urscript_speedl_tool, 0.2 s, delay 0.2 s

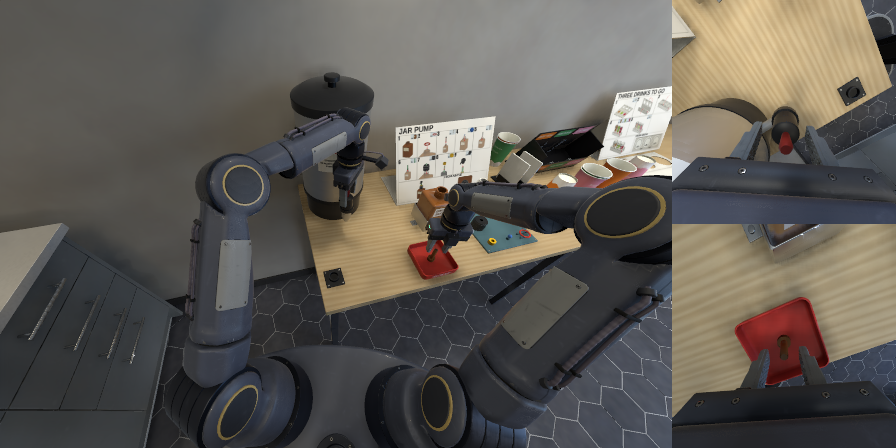R 322 600 400, 0 100 0, 100 0 -6, 40. L 36 479 515, 0 100 0, -42 0 -91, 58. Base. Camera 671, 0 77 64, 100 0 0

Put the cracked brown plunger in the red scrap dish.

speedl(in_tool([-0.109, 0.023, -0.170, 0.00, 0.00, 0.00]), a=5) # right
rq_move(163) # right
speedl(in_tool([-0.032, 0.149, -0.123, 0.00, 0.00, 0.00]), a=5) # left
rq_move(120) # left
set_base([0.000, 0.000, 0.00])
